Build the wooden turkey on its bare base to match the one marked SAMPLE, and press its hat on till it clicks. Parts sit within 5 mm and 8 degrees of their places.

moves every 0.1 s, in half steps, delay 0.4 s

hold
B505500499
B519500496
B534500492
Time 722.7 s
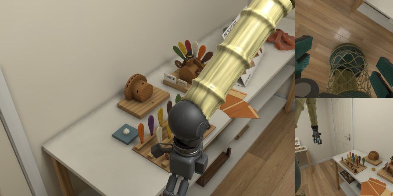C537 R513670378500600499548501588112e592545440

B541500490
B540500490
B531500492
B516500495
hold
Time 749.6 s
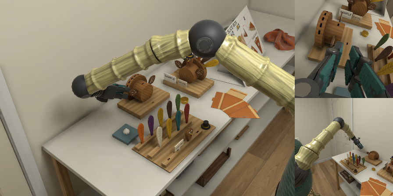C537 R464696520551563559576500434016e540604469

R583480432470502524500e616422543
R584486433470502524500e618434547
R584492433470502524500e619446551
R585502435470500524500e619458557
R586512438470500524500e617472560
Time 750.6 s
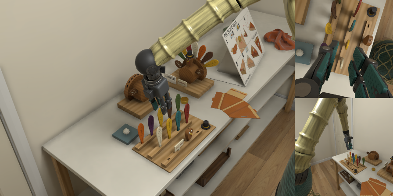C537 R505689484514598517575500434031e598568489

R519584482490500507500e480524528
R511568491494500503500
R504548496
R501528499
R501512499
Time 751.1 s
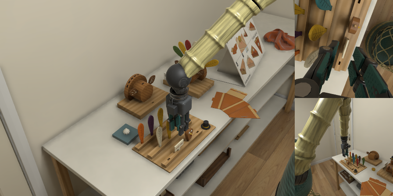C537 R518709475501600501575500434031e604572500

hold
hold
hold
R499510499
R497524500499502501500
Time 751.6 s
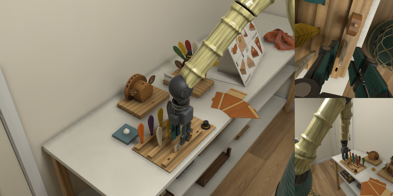C537 R518716475501600499575499434031e600574500

R497536500e477512504
R499538499e473514502
R499530499e476510499
R499520499e484506499
R500510500
hold
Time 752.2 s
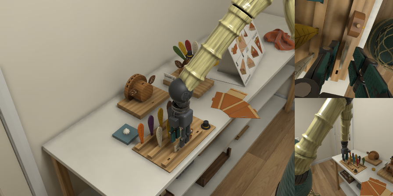C537 R518722475500600498575499433031e595576500

hold
R500498500500500500487
hold
R500500500
hold
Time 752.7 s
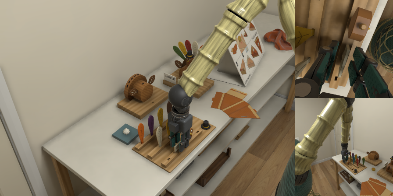C537 R518726475500600499575499434031e593577500

R500500497500500500482
hold
R500500500
hold
hold
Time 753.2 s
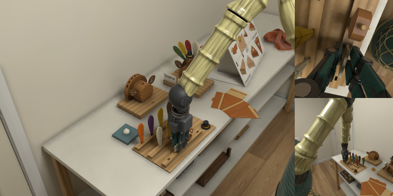C537 R518726475500600499575499434015e593577500

hold
R500480500
R500456500e533486500
R499428501e553480505
R497408506e567478508
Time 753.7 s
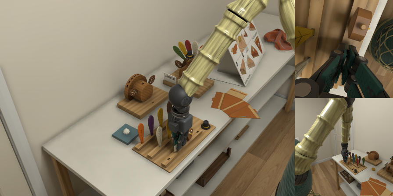C537 R518726474500600498575499434004e593577500

R495396517e573480510
R491396533e568488515
R483404550e557498521
R477414566e546504524
R473432582e529512527
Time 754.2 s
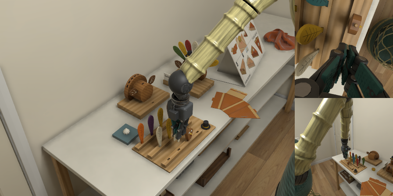C537 R517706476499600499575500434004e608572502

R469450594e514518529
R467472603e500524533
R466492607e490530534
R464510606e480534536
R465522605e474538536
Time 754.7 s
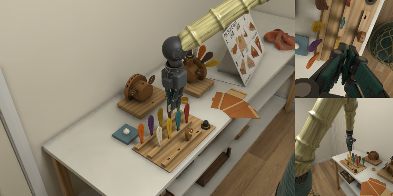C537 R511685495500600498575499434004e619574509

R467536603e469542536
R468548599e466546537
R471558593e463548537
R470568587e462550535
R473578582e459552533
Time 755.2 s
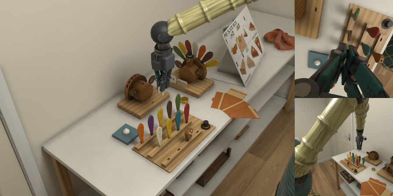C537 R502688523500600498575498434004e613584519

R477582572e461554530
R482582557e466550525
R486574542e471542519
R492556523e479530513
R496538507501498501500e488518508
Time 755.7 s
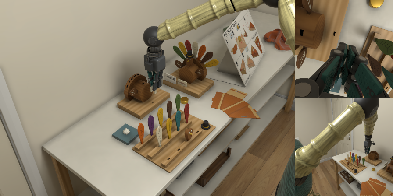C537 R495706546500600498575498434004e603598528

R500518500e494506503
Re499502501
hold
hold
R499502499
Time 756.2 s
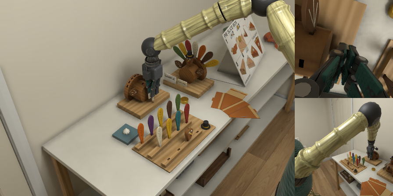C537 R493719552500600498575499434004e598605532

R499506499
R500510497
R501510499
R500510500
R500510500
R499510499
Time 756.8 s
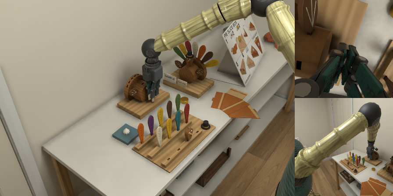C537 R492720552499600499575499434004e597606532

R501512499
R501512499
R500512500
R500510500
R500512500501500499500e497506503
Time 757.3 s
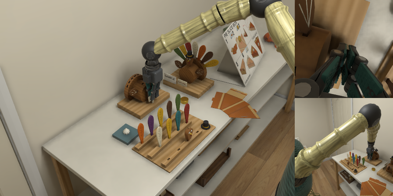C537 R492723552499600498575499434004e596607532

R501512499e497508503
R500512500
R500508500
hold
hold
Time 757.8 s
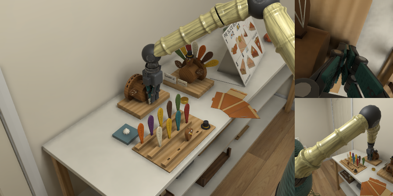C537 R492726552500600499575499434004e595609532

R500500500
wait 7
R500500500500500500510
hold
hold
hold
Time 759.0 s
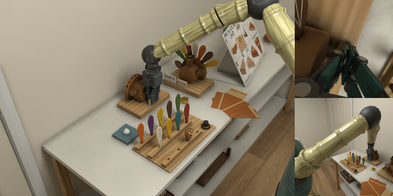C537 R492727552500600499575499434004e595609533

R500494497
R500482497
R500464500
R500436500e519474491
R503414494e528466488
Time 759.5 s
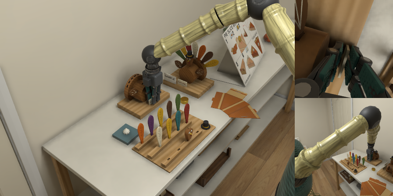C537 R493727552500600499575499434016e595609532

R511408477501500499500e533454479
R521414457503500497500e534448472
R530430435503500497500e537444466
R537444419503500497500e537442463
R541458409504500496500e535444462
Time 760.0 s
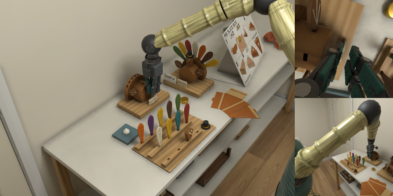C537 R494710550500600499575500434016e601601529

R542466405504500496527e531448461
R543476404e528454461
R545482405501502496500e524456460
R545490405503502494500e518460460
R545496402503500494500e517462458
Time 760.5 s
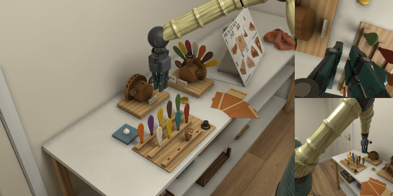C537 R503695529502600503576501434018e611586519

R546502404503500497500e513464457
R546510404503500497500e507466457
R546524406501500496500e497472459
R542538416501500496500e486478462
R533550441501500496500e477490475
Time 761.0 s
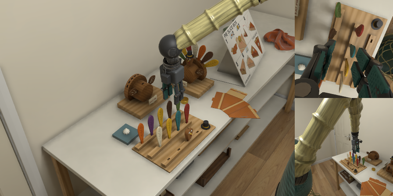C537 R516693504505600506575500434043e617574508

R524554465e471500487
R514546485e474506498
R505530494e483506503
R501514499500500500500e492504503
hold
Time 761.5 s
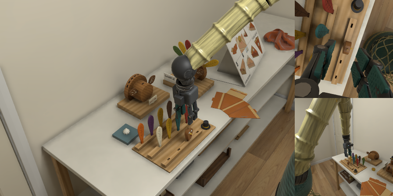C537 R526703485508599509575500434043e613569499

hold
R500502500
R500512500
R501524501
R500536503e479512508
R502544504499500501500e475516512
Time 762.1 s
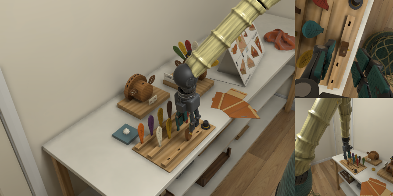C537 R527708485508599508575500434043e610570499

R503538503
R504524501
R501510499
hold
hold
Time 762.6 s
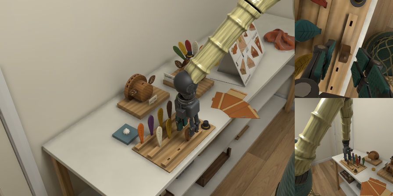C537 R527717486508599508575499434043e605573500

R501498499500500500487
hold
R500500500
hold
R500500500500500500470
